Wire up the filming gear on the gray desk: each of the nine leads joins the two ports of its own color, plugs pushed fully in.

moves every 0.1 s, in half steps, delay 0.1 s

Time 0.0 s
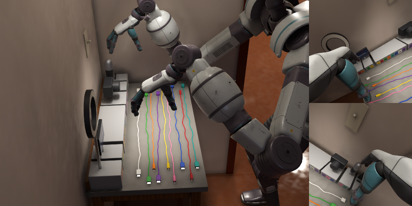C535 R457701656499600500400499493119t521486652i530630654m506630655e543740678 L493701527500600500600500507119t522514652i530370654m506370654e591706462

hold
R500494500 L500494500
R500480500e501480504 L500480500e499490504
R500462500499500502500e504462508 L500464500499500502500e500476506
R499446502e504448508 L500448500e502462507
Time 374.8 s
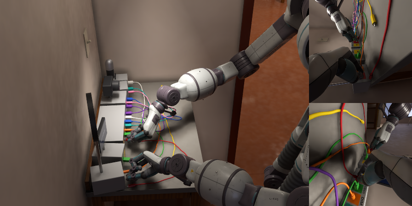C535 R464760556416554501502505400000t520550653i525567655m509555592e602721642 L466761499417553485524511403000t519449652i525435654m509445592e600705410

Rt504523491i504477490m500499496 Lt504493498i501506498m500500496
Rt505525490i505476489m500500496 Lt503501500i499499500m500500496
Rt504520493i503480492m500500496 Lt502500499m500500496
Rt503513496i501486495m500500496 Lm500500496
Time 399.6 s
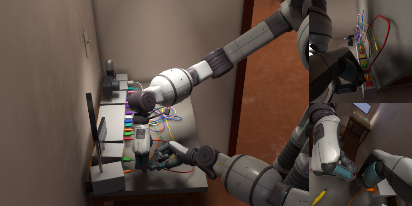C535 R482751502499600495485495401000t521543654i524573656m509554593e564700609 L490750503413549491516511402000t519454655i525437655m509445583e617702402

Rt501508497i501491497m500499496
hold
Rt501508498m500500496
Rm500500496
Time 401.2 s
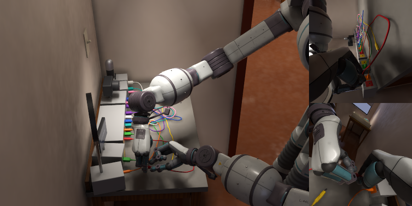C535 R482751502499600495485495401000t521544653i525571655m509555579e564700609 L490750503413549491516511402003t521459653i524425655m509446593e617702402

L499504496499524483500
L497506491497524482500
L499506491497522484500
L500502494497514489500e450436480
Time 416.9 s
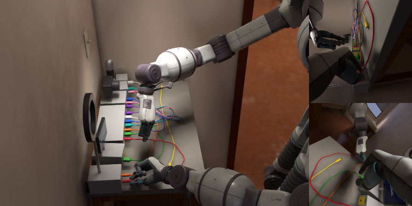C535 R481741537480598499500499400008t522538653i524578655m509554593e571697639 L470761494415552499507510401000t522454653i524429655m509447590e597693400

Li500498500
L501502498
Lt500498500i500501500
Lt500495500i500504500
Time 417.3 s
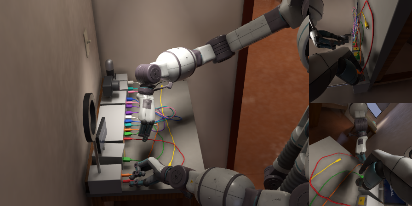C535 R481741537480598499500499400008t522538653i524578655m509554593e571697639 L470761494415552499507510401000t521456653i524427655m509446592e597693400

Lt500495500
Lt500495500i500505500
Lt500498499i500502499
Lt501492497i501508497m500500498
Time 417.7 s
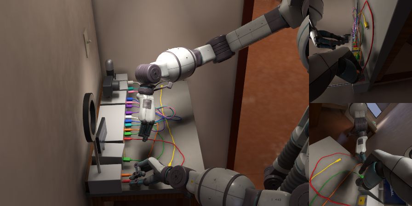C535 R481741537480598499500499400008t522538653i524578655m509554593e571697639 L470761494415552499507510401000t521453654i524430655m509446592e597693400

Lt501486495i502514495m500501496
Lt502484495i503515495
Lm500500496
Lm500500496
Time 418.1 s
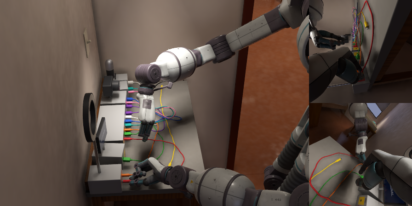C535 R481741537480598499500499400008t522538653i524578655m509554593e571697639 L470761493415552499507510401000t522452653i525431655m509447589e597693400

Lm500500496
Lm500500496
hold
Lm500500496
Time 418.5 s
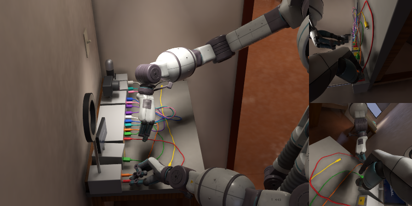C535 R481741537480598499500499400008t522538653i524578655m509554593e571697639 L470761493415552499507510401000t522451653i525431655m509446583e597693400

hold
hold
Lm500499498
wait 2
L496498499t502478492i503522491m500499500
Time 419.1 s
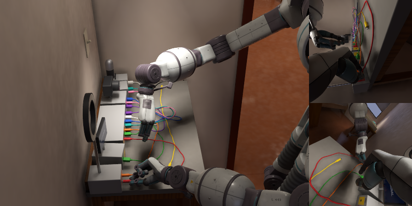C535 R481741537480598499500499400008t522538653i524578655m509554593e571697639 L470761493415552499507510401000t522451653i525431655m509445579e597693400

L492498498t503471488i505529487
L488498498t503470487i505530486
L484498497
L482496497
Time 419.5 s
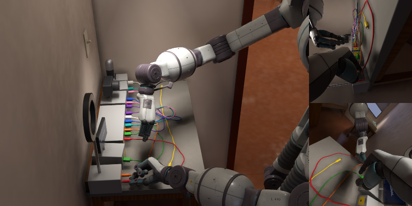C535 R481741537479598499500499400008t522538653i524578655m509554593e571698639 L469761494415553499507511401000t522451653i524431655m509444579e597692400

L480498496
L480500496
hold
hold
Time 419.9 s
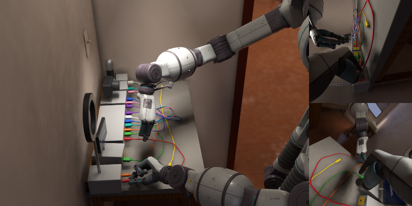C535 R481740537479598499500499400008t522538653i524578655m509554593e571697639 L469761494415553499507511401000t522451653i524431655m509444579e596692400

L480504496t504466484i507534483
L478504495t504465483i507535482
L477504495
L480502496
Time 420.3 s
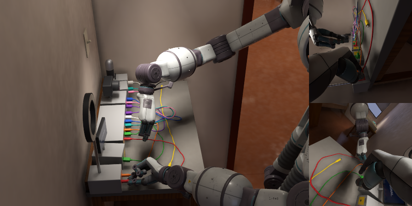C535 R481741537479598499500499400008t522538653i524578655m509554593e571697639 L468761493415553499507511401000t522450653i525431655m509444579e595692400

L480500496
hold
hold
R497502503 L488500498
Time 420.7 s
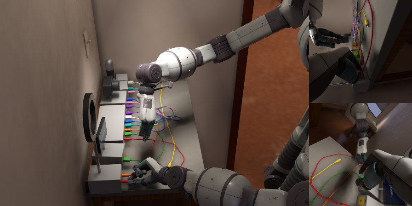C535 R481740537479598499500499400008t522538653i524578655m509554593e571697639 L468761493415553499507511401000t522450653i525431655m509444579e595692400

R497502503501498498500 L494500498t503474489i505527488m500500503
R496502505 L498502499t501491496i502511496m500502508
R497502503499498496500 L501500498t500502500i500499500m500500508
R499500504 L507500498t500506500i500496500m500500508
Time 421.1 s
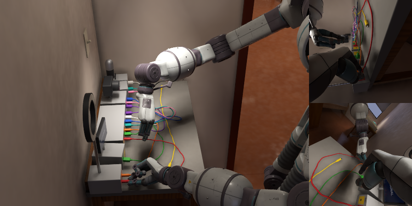C535 R481741538480598499501499400008t522538653i524578655m509554593e571697639 L468761493415552499507510401000t521452653i525431655m509446585e596692400

R499498504501498498500 L514498496t500504500i499497500m499500507
R501498504501498498500 L518494497t500506500i499495500
R499496504 L520488498t500503500i499498500
R498498506501500498500 L516486501i500498500
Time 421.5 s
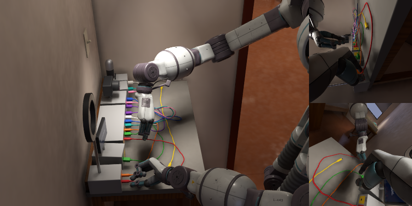C535 R481740539482598499502499400008t522538653i524578655m509554593e570696639 L471761493415552499507510401001t521458653i524426655m508446593e598692399

R498498506501498496500 L512482502t500501500i500499500
R498500506499498496500 L514478502
R496498505499498496500 L518474503501498498500
R497498510501498496500 L524472510499492496500
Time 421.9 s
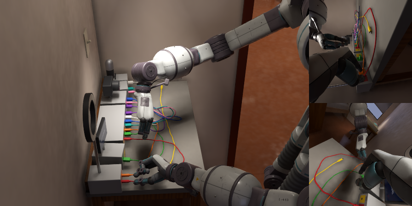C535 R481740540485599498503499400008t522538653i524578655m509554593e570696638 L475757493415553499508510401003t521459653i524425655m508446593e601690397

R495496509502496494500 L530472518497484491500t500501500i500499500
R495496509500496494500 L536474526497476484500
R495494509499498496500 L537476530496470480500
R494498511502498494500 L532478533496468480500
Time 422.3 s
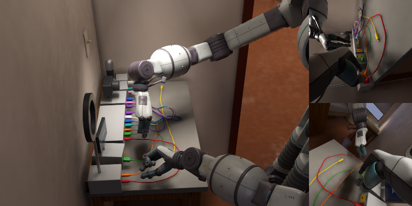C535 R480739542489599498506499400008t522538653i524578655m509554593e568694638 L482751496421560487522507403004t521460653i524424655m508446593e604692397

R494498511502496494500 L525480535498468480500t500501500
R495496509500496494500 L516482535501466484500
R495498509500498494500i500499500 L514486534503466484500
R496498507499498496500 L519490533504464487500
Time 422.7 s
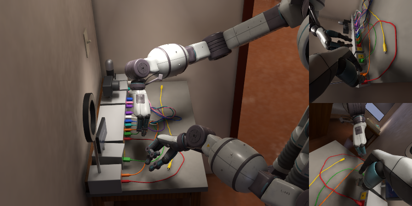C535 R479739544493600499508499400008t522538653i524578655m509554593e566693637 L487748503435570469545503411005t521461653i524424655m508446593e605703406

R496498507501498496500 L523492534505464491500
R496498505501498496500 L525498533506464494500
R497498503501498498500 L527500534508462496500i499499500
R496498505501498498500 L529504534506462500500e525564588
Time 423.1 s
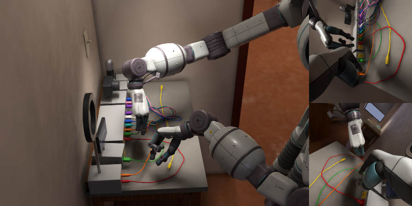C535 R478739545496600499510499400007t522538653i524578655m509554593e565691636 L494747510452576457570503428005t521461653i524424655m508446593e608721426

R496500505501498496500 L532510533505462504500i500499500e531558587
R494498505 L532512533506464506500
R497500503501498498500 L532516533506464508500t500501500i500499500
R496500505501498498500 L532518533503464511500
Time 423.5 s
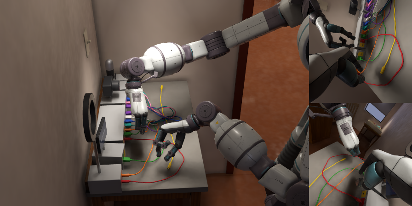C535 R478739546498600499511499401007t522538653i524577655m509554593e564690635 L500749515461577450584508447006t521461653i524423655m508446593e613730439

R496498505 L530518532502466513500
R497498503501500498500 L523516526500472513500
R497498503501498496500 L515512519500480508500
L509506511499490504500
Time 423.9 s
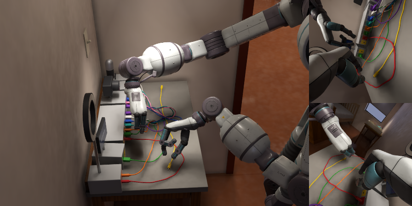C535 R477738547499600500512500401007t522538653i524577655m509554593e563690634 L506752521467576443593516468007t521462653i524423655m508446593e622738457

L503504503
hold
L500500500500500500500
hold
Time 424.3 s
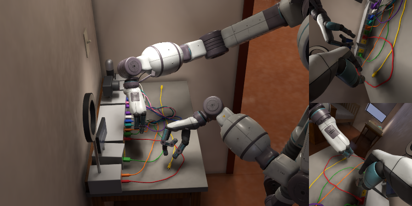C535 R477738547500600500512500401007t522538653i524577655m509554593e562689634 L507753521468575442594517470007t521462653i524423655m508446593e623739460

hold
L499512504492500504500
L500524508484498505500
L500536513475496507500
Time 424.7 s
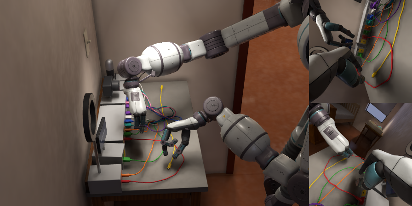C535 R477738547500600500512500401007t522538653i524577655m509554593e562689634 L507754522467572440594518470007t521462653i524423655m508446593e623739461

L500540515470496509500e486506523
L500542515470496509500e485504520
L498538512474498509500
L498530508486500506500
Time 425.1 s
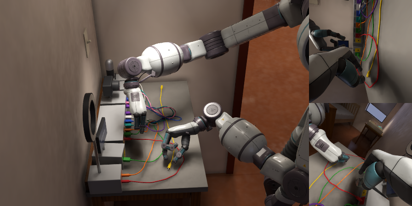C535 R477738547500600500512500401007t522538653i524577655m509554593e562689634 L507762524465556425594517469007t521462653i524423655m508446593e621740466

L502528501
L503522499500500500500
L500518500
L499514502
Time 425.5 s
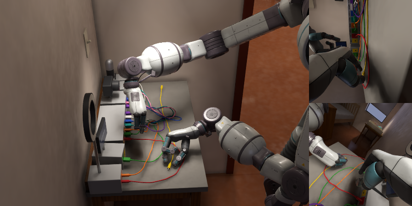C535 R477738547500600500512500401007t522538653i524577655m509554593e562689634 L507767524464552423593518469007t521462653i524423655m508446593e621741467

L499510502
Lt503500501
hold
L499504497t506500501
R498500499
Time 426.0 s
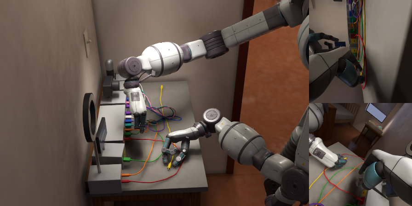C535 R477738547500600500512500401007t522538653i524577655m509554593e562689634 L507768525464552422593517469006t518461653i524423655m508446593e621741468

Lt505498500i500501500
Lt504495500i500504500
L499504496
Lt504495500i501504500
Lt504495500i501504500
Lt504495500i501504500
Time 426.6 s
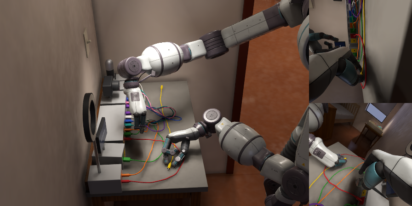C535 R477738547500600500512500401007t522538653i524577655m509554593e562689633 L507769524464552422593517469001t518457653i524427655m508446593e621741468

Lt504500500i499500500
Lt504497499i500503499m500500499
Lt504493498i501507498m501500496
Lt504490498i501509497
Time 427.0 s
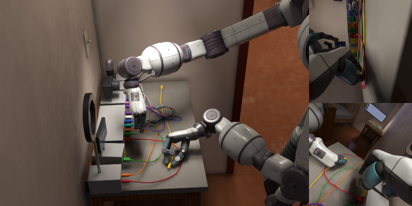C535 R477738547500600500512500401007t522538653i524577655m509554593e562689634 L507769524464552423593517469000t518456653i524428655m508446593e621741467

Lm500500496
Li501509497m500500496
Lm500500496
Lm500500496
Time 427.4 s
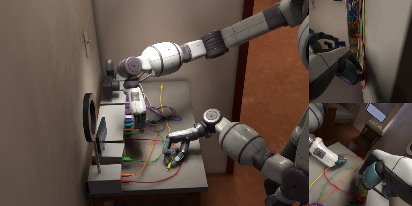C535 R477738547500600500512500401007t522538653i524577655m509554593e562689634 L507769524464552423593518469000t518455653i524429655m509446587e621741467

Lt504491497m500500496
L500502500
L500496500m500500496
L500488500
